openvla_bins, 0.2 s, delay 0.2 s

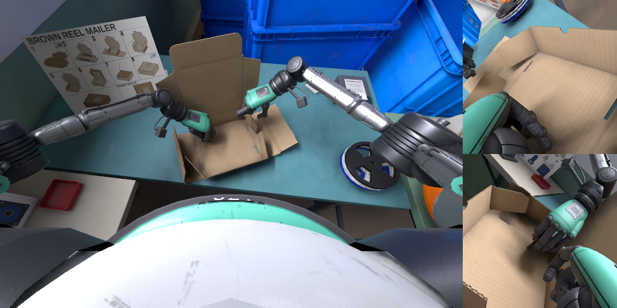R 72 -132 655, -15 46 88, -96 13 -23, 28, tips 16 17 107, 17 77 108, 7 44 74, -10 40 66, -22 39 59. L -110 -59 683, 0 44 90, -100 -5 2, 0, tips 13 -58 118, 21 -47 122, 2 -63 127, -13 -55 121, -27 -54 109. Base. Head 0 63. Camera 626, 0 -44 -90

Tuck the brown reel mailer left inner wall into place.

128 128 128 128 129 128 74 128 128 128 128 128 128 128 128 128 128 128 128 128 128 128 128 128 128 128 128 128 0 128 128 128 128 128 128 128 128 128 128 128 128 128 128 128 128 128 128 128 128
